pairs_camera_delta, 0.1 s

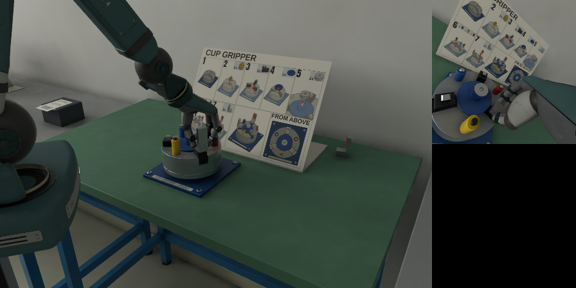R -38 -7 911, -1 89 46, 85 -23 47, 19, tips 16 29 125, 24 64 125, 5 62 125. Base. Camera 505, -3 -90 -43

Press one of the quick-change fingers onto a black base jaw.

position x=+0 y=-1 z=-1 rotation rx=+0.0 ry=+0.1 rz=+0.1 grip=+5 thumb thumb_x=+0 thumb_y=-3 thumb_z=+0 index index_x=+0 index_y=+4 index_z=+0 middle middle_x=-1 middle_y=+4 middle_z=+0
